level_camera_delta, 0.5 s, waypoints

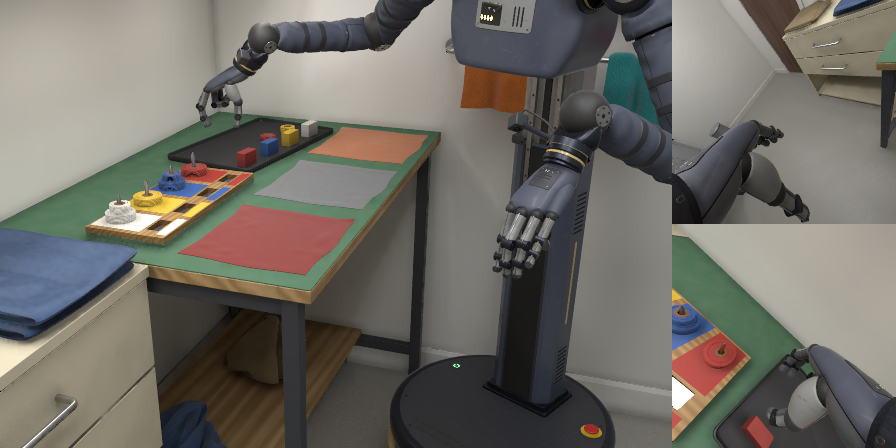R -268 480 1808, -1 100 0, -98 0 19, 54, tips 15 12 124, 23 81 125, 6 81 125, -10 40 66, -21 39 59. L 280 483 1062, 0 100 0, 71 0 70, 96, tips 15 12 123, 21 -106 124, 4 -106 125, -13 -107 122, -28 -104 102. Base. Camera 596, 0 38 93, 100 0 0

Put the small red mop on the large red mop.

R571507685501531500501t500500500i500500500r500500500l500500500 L500500500 B500500500
